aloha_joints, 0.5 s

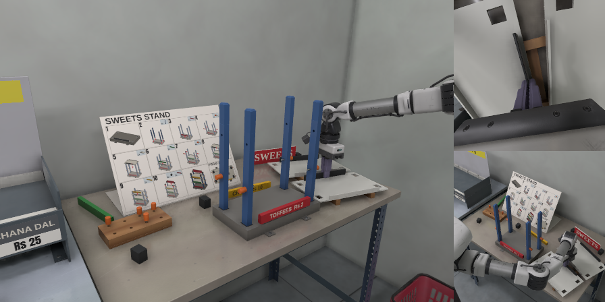R joints 67 83 -104 80 -95 76 -62, 754 -270 37, 0 -1 -100, 97 -25 0, 3. Torso joints 664. Base. Camera 109 634 457, 77 -56 -31, -58 -81 1
[1.177, 1.452, -1.809, 1.391, -1.654, 1.318, -1.078, 0.03, 0.664, 0.000, 0.000, 0.000]

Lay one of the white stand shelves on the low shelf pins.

[1.210, 1.570, -1.723, 1.435, -1.557, 1.421, -1.091, 0.00, 0.664, 0.000, 0.000, 0.000]
